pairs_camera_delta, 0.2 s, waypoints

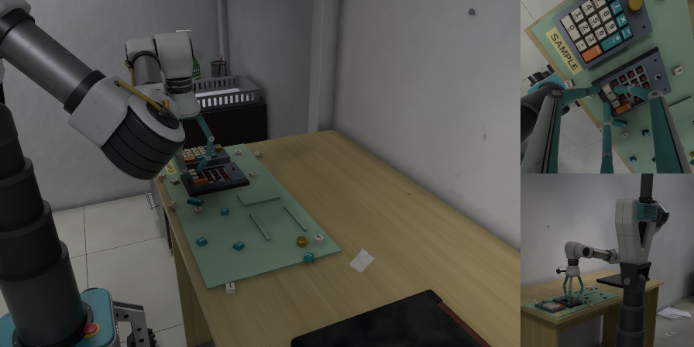R -174 -9 1063, 4 89 45, 80 24 -55, 31, tips 0 -22 200, 19 11 200, -19 10 200. Base. Camera 528, -2 -88 -47

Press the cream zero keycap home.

position x=+1 y=-8 z=-7 grip=-4 thumb thumb_x=+0 thumb_y=+3 thumb_z=+0 index index_x=-3 index_y=-2 index_z=+0 middle middle_x=+3 middle_y=-1 middle_z=+0 | base forward=+0 left=+0 turn_left=+0.0
